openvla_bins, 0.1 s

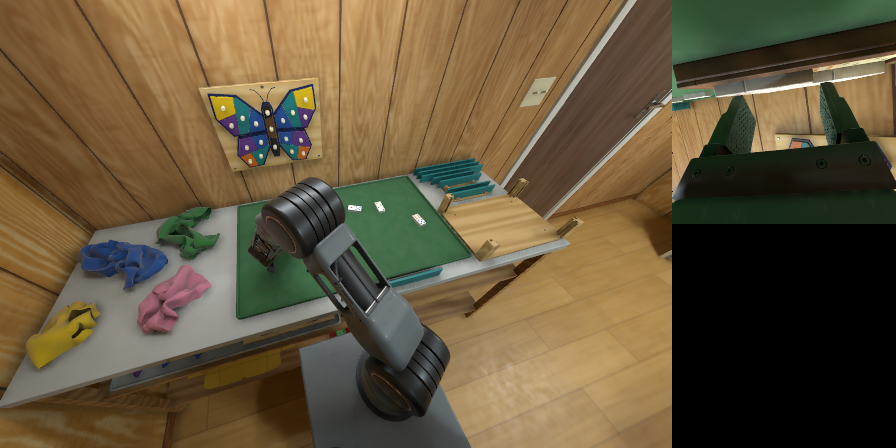R -182 37 815, 9 -20 97, -99 -9 8, 67. Base. Camera 689, 0 -67 -75

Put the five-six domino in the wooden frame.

129 125 125 128 129 129 113 128 128 128
